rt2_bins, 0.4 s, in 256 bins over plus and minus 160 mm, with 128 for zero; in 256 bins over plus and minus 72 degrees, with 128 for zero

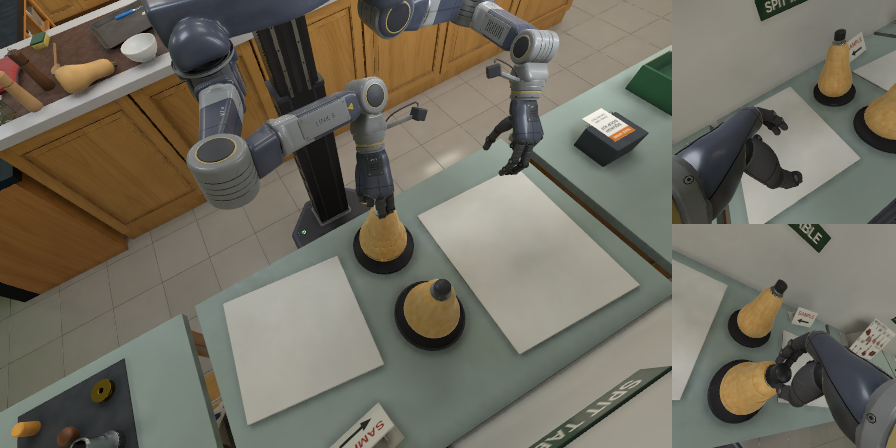R 417 0 242, 0 0 -100, 92 -38 0, 26, tips 7 26 123, 25 66 125, 7 69 126, -9 40 59, -22 40 53. L 440 308 217, -7 -35 -93, -98 18 0, 70, tips 15 -5 124, 24 -89 125, 6 -89 125, -10 -40 66, -21 -39 60. Base. Camera 757 -199 866, -48 11 -87, 45 88 -14

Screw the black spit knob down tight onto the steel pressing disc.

0 128 128 128 128 128 128 150 132 123 129 128 136 128 128 132 128 128 128 129 128 128 130 128 128 128 128 128 128 70 128 128 128 128 128 128 128 128 128 128 128 128 128 128 128 128 128 128
